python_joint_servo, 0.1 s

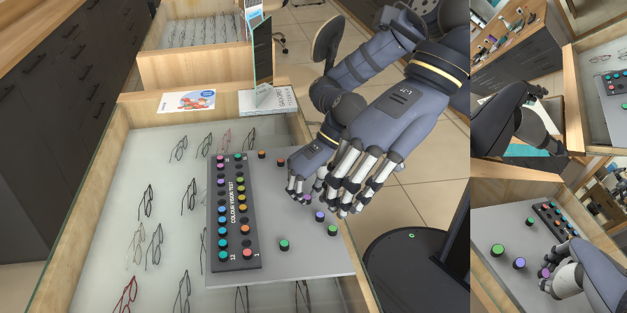R joints 36 32 -49 120 17 -95 58, 503 -128 841, 2 0 -100, 100 -7 2, 17, tips 15 30 125, 24 61 125, 6 61 125, -10 41 66, -21 39 60. L joints 93 30 -65 94 62 -97 56, 600 112 1116, 0 0 -100, -100 0 0, 96, tips 15 12 123, 21 -106 124, 4 -106 125, -13 -107 122, -28 -104 102. Torso joints 648. Base. Camera 886 356 1435, -32 -73 -61, -88 46 -9
right.servo_j([0.629, 0.562, -0.862, 2.095, 0.301, -1.658, 1.020])
right.gripper.move(0.017)
right.move_thumb(0.015, 0.030, 0.125)
right.move_index(0.024, 0.061, 0.125)
right.move_middle(0.006, 0.061, 0.125)
right.move_ring(-0.010, 0.041, 0.066)
right.move_little(-0.021, 0.039, 0.060)
left.servo_j([1.629, 0.519, -1.142, 1.638, 1.074, -1.701, 0.977])
left.gripper.move(0.096)
left.move_thumb(0.015, 0.012, 0.123)
left.move_index(0.021, -0.106, 0.124)
left.move_middle(0.004, -0.106, 0.125)
left.move_ring(-0.013, -0.107, 0.122)
left.move_little(-0.028, -0.104, 0.102)
torso.move(0.648)
base.move(0.000, 0.000, 0.000)

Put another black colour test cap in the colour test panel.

right.servo_j([0.662, 0.574, -0.823, 2.098, 0.349, -1.688, 0.997])
right.gripper.move(0.000)
right.move_thumb(0.016, 0.037, 0.123)
right.move_index(0.023, 0.061, 0.125)
right.move_middle(0.006, 0.058, 0.125)
right.move_ring(-0.010, 0.041, 0.063)
right.move_little(-0.020, 0.039, 0.057)
left.servo_j([1.630, 0.518, -1.142, 1.638, 1.074, -1.701, 0.977])
